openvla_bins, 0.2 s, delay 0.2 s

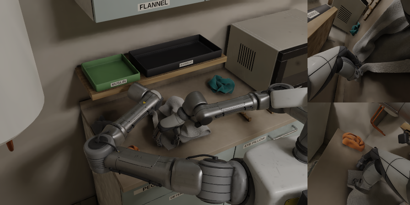R 57 176 1383, -5 80 60, -99 3 -13, 40, tips 14 24 133, 25 80 135, 7 81 135, -11 79 131. L -9 35 1511, -18 55 81, -74 47 -48, 1, tips 17 -44 134, 25 -61 135, 6 -62 136, -11 -55 132. Base. Camera 996, -1 -80 -61

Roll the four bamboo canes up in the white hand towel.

131 128 128 127 126 130 82 128 122 130 128 129 129 128 127 129 128 127 128 128 128 128 128 128 128 0 128 128 128 128 128 128 128 128 128 128 128 128 128 128 128
